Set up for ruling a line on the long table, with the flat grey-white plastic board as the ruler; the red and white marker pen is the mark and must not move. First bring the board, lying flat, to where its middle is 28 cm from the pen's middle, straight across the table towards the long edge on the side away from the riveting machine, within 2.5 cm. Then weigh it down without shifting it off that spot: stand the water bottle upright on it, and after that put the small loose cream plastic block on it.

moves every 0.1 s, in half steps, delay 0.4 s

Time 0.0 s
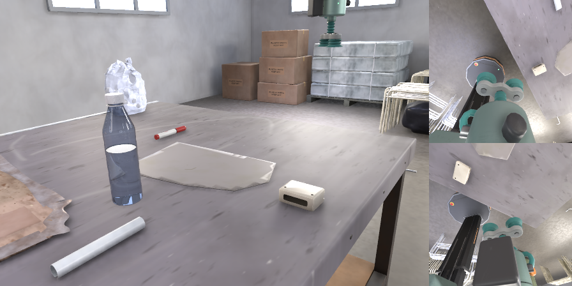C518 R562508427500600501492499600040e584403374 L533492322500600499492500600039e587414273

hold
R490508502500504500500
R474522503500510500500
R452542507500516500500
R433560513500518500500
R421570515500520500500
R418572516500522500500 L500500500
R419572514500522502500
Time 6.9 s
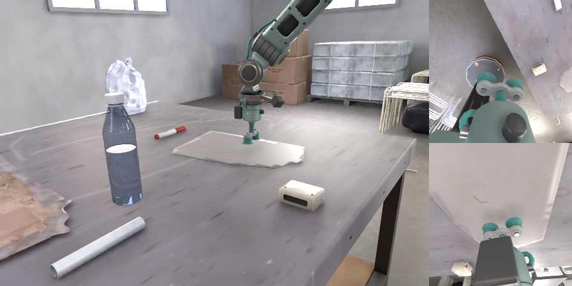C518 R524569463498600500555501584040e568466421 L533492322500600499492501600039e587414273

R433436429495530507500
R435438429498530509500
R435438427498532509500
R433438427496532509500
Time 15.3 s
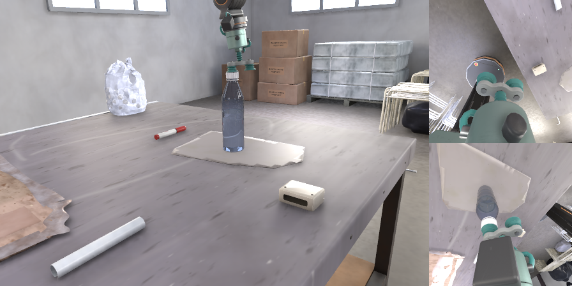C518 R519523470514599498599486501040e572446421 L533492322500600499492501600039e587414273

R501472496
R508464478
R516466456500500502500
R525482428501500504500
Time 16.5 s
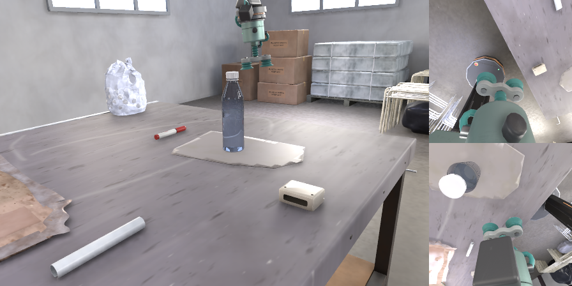C518 R527520445510599499599490501040e576422407 L533492321500600499492501600039e587414273

R532552410499500504500
R532554412499502504500
R532556414501500504500
R532560414501500504500
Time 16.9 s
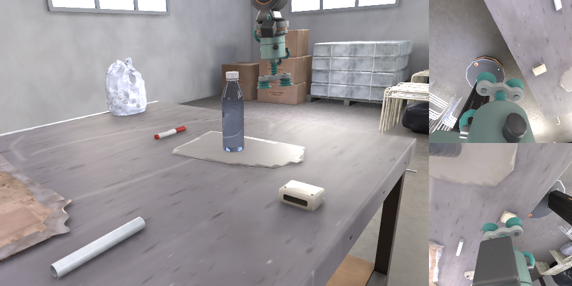C518 R534530425507600500600493501040e577417400 L533492322500600499492501600039e587414273

R529558417499500504500
R524546432499500504500
R519532450501500504500
R511516473
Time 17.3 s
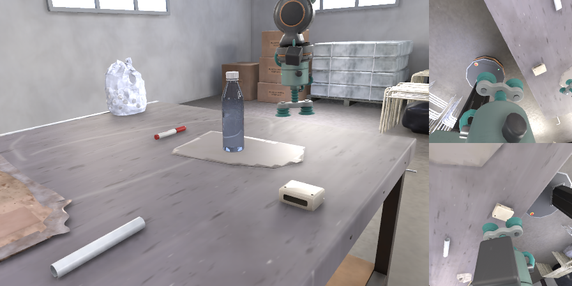C518 R541541406504600500600496501040e573418394 L533492322500600499492501600039e587414273

R504504491
hold
hold
R498532502498500500460
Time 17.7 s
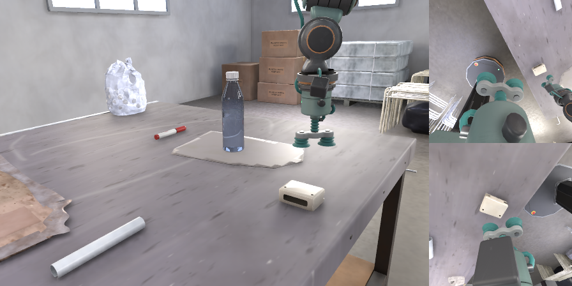C518 R546552391501600500600499501040e568423388 L533492321500600499492501600039e587414273

R499566504
R499586504500500500500
R499588504
R500568502
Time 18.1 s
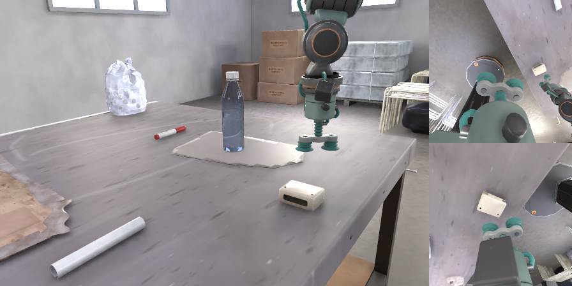C518 R547552390500600500600500501040e567424387 L533492322500600499492501600039e587414273

R502538500
R502516498
R502508498
R502496500
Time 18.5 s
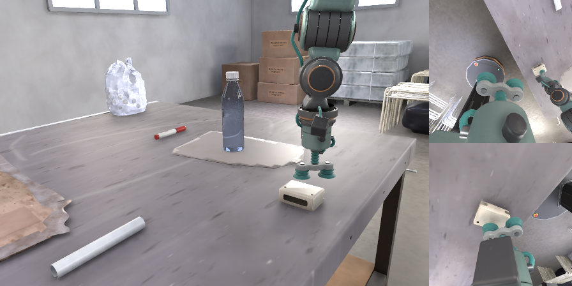C518 R546569391501600500600499501000e560439389 L533492322500600499492501600039e587414273

R500484500e504482489
R500472500
R502468500
R502478500501500494500
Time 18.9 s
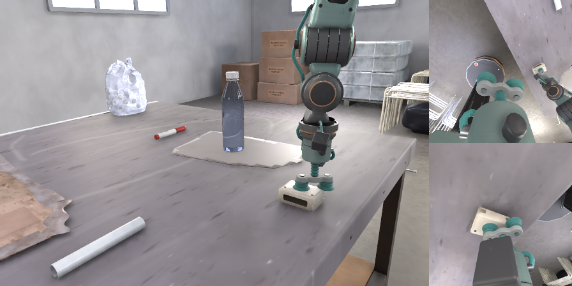C518 R547573390499600500600501501000e559443389 L533492321500600500492500600039e587414273

hold
hold
hold
R500500522501500494500
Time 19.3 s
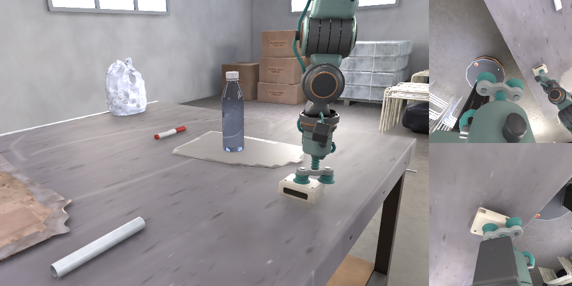C518 R546568390498600500600502501000e560438388 L533492321500600499492501600039e587414273

R499498547
R496498572
R493498591
R491498602
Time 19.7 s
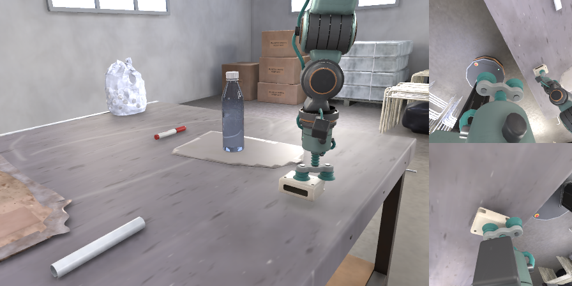C518 R546568390499600500600501501000e560437388 L533492322500600499492501600039e587414273

R493496603
R495494603
R495494603
R493496603
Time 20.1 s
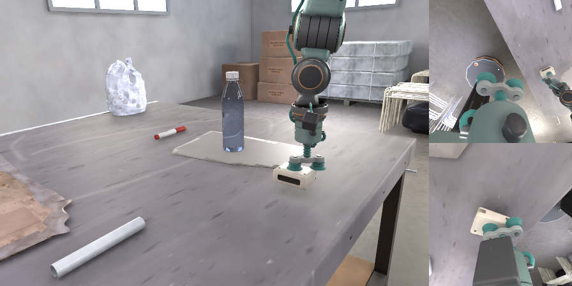C518 R546567405500600500600500501000e562438397 L533492321500600500492500600039e587414273

R493500603
R493502603
R495506599
R497516580
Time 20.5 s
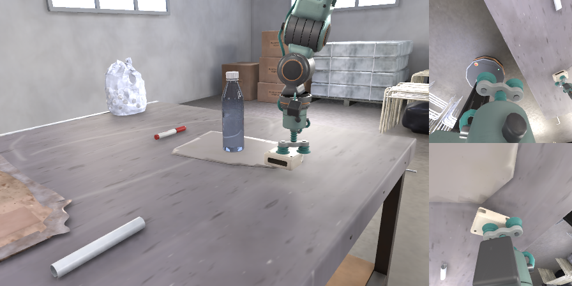C518 R544566427500600500600500501000e567440409 L533492321500600500492500600039e587414273

R497526556
R499528529
R500524508
R500514498
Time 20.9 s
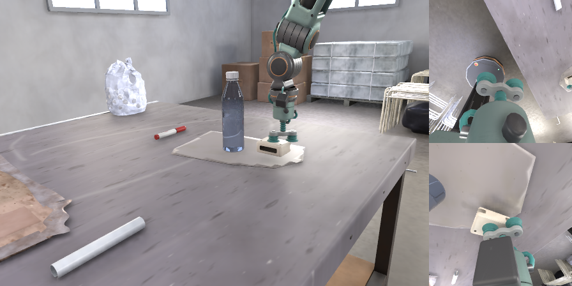C518 R543567449500600500600500501000e571446419 L533492322500600500492500600039e587414273

R500506498500500500530
hold
R500506500500500498500
hold
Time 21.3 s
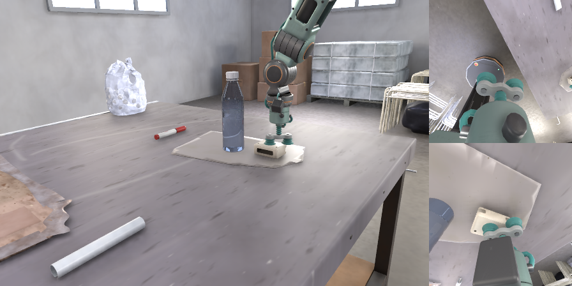C518 R542572457500600500600500501000e571454423 L533492322500600499492501600039e587414273

hold
hold
hold
hold
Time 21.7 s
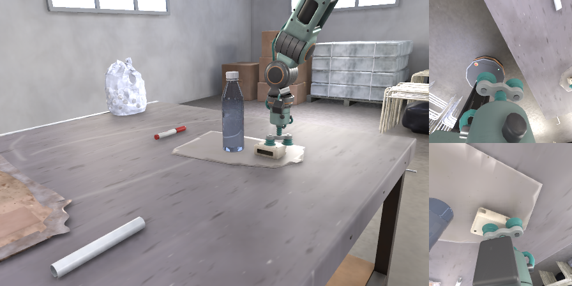C518 R542573457499600500600501501040e572454424 L533492321500600499492500600039e587414273

hold
R500486498
R502468498
R510450490e503452485
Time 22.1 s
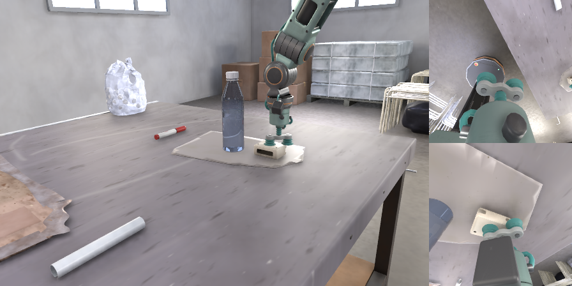C518 R542573457500600500600500501040e572454424 L533492321500600499492500600039e587414273

R523438481
R535430469
R545430459
R550432456
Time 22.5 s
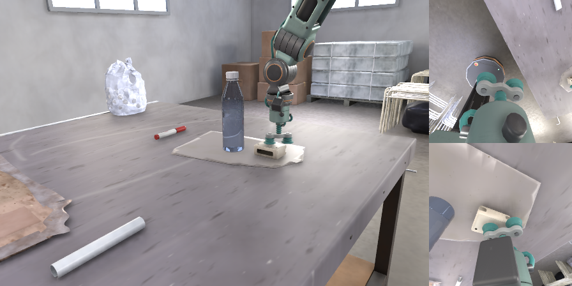C518 R542570456500600500600500501040e572451423 L533492322500600499492501600039e587414273

R550438456
R540450466
R528464476
R514482487
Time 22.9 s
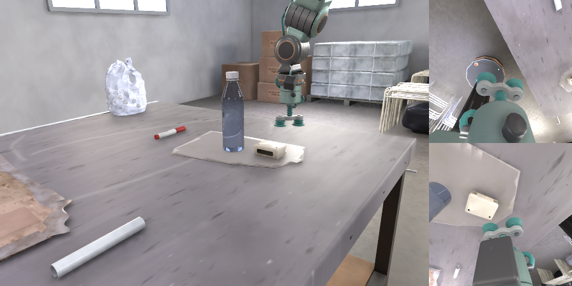C518 R549556450499600500600501501040e575435418 L533492322500600499492501600039e587414273

hold
hold
hold
hold
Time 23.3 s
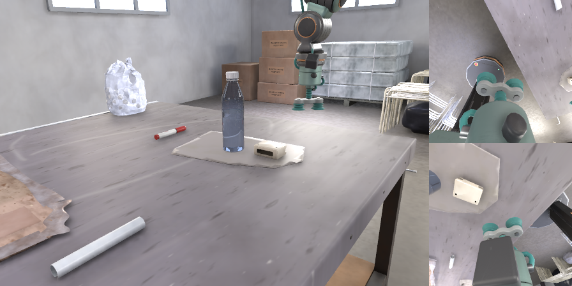C518 R558545443499600500600501501040e580422413 L533492321500600499492501600039e587414273

hold
hold
hold
hold
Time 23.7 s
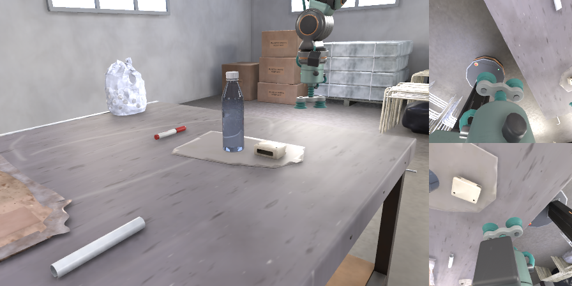C518 R558544443500600500600500501040e580422413 L533492322500600499492501600039e587414273

hold
hold
hold
hold
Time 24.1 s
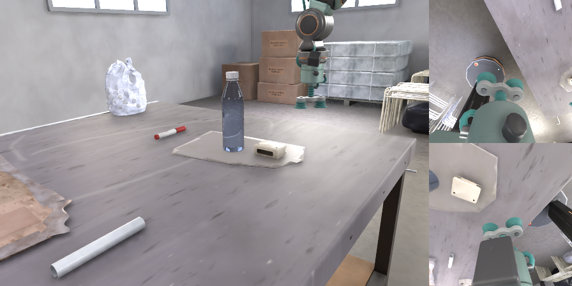C518 R558544443500600500600500501040e580422413 L533492322500600499492501600039e587414273

hold
hold
hold
hold
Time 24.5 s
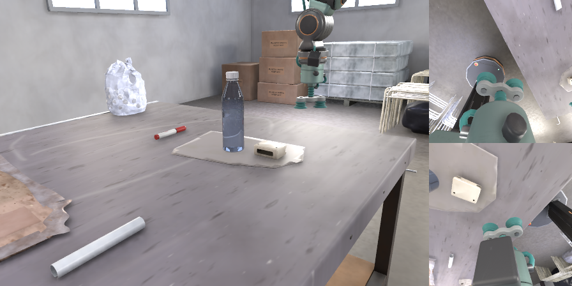C518 R558544443500600500600500501040e580422413 L533492322500600499492501600039e587414273

done
